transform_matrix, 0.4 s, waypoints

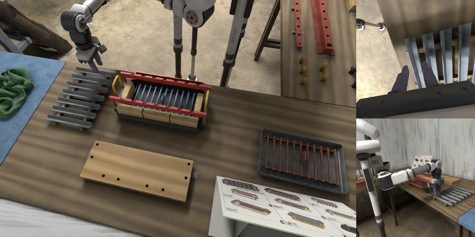R 578 -339 75, 0 1 -100, 98 20 0, 33. Base. Camera 1013 267 770, -42 -22 -88, -41 91 -3
matrix: -0.196 0.981 -0.003 0.578 0.981 0.196 0.006 -0.339 0.007 -0.002 -1.000 0.075; gripper: 0.033
base: 0.000 0.000 0.000

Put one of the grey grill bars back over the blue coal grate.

matrix: -0.197 0.980 0.000 0.579 0.980 0.197 -0.001 -0.358 -0.001 0.000 -1.000 0.034
